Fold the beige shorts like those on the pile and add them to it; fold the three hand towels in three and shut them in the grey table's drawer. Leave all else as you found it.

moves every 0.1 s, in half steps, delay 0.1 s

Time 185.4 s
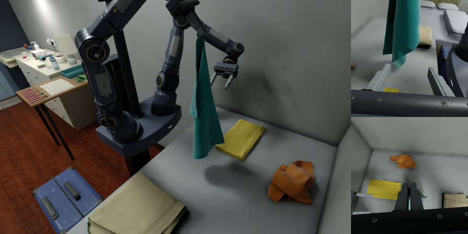C535 R519535411556577469451500413003e427538414 L542606458451547427417500556070e506539520

hold
hold
hold
hold
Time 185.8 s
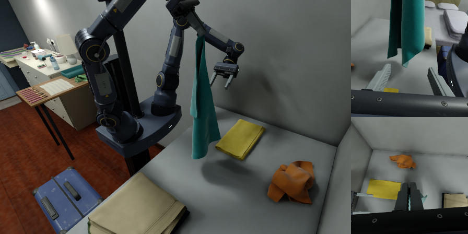C535 R519535411556577469451500413003e427538414 L542606458451547427417500556070e506539520

hold
hold
hold
hold
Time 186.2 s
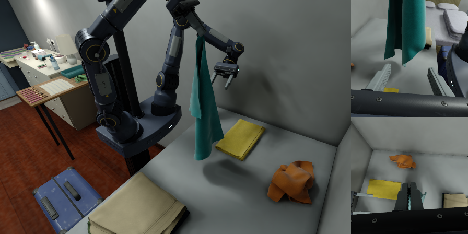C535 R519535411556577469451500413003e427538414 L542606458451547427417500556070e506539520

hold
hold
hold
hold
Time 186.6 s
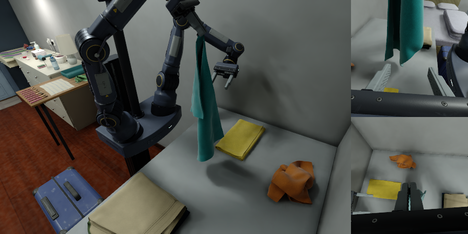C535 R519535411556577469451500413003e427538414 L542606458451547427417500556070e506539520

hold
hold
hold
hold
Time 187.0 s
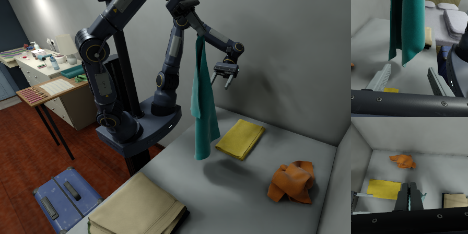C535 R519535411556577469451500413003e427538414 L542606458451547427417500556070e506539520

hold
hold
hold
hold
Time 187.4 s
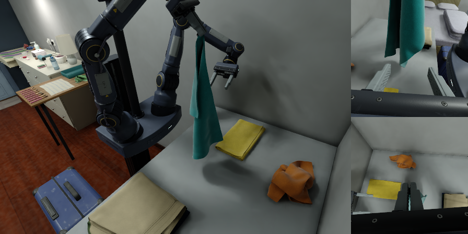C535 R519535411556577469451500413003e427538414 L542606458451547427417500556070e506539520

hold
hold
hold
hold
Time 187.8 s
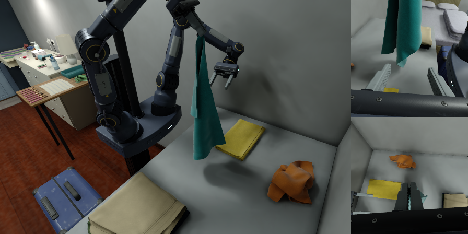C535 R519535411556577469451500413003e427538414 L542606458451547427417500556070e506539520

hold
hold
hold
hold
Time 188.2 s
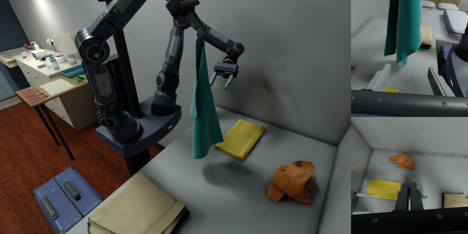C535 R519535411556577469451500413003e427538414 L542606458451547427417500556070e506539520

hold
hold
hold
hold
